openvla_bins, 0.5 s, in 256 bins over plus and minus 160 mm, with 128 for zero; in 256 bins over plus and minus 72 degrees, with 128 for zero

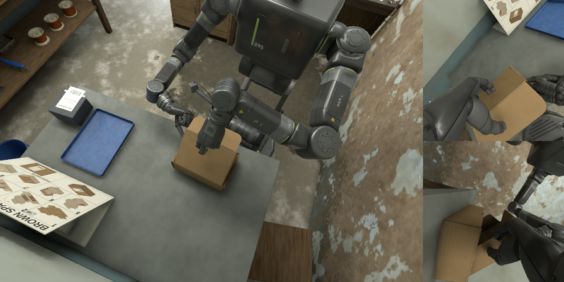R -97 -20 865, 14 99 -11, 98 -15 -15, 1, tips 15 37 124, 23 53 125, 6 53 124, -10 43 56, -22 42 51. L -5 -11 773, 13 16 98, 53 -85 7, 72, tips 15 -4 124, 24 -90 125, 7 -90 125, -10 -40 66, -22 -39 59. Base. Camera 900, 4 -41 -91

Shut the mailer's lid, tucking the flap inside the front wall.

128 128 128 128 128 128 5 122 113 133 130 137 131 128 134 131 128 128 128 128 128 128 131 132 141 129 124 120 190 128 128 128 128 128 128 128 128 128 128 128 128 128 128 128 128 128 128
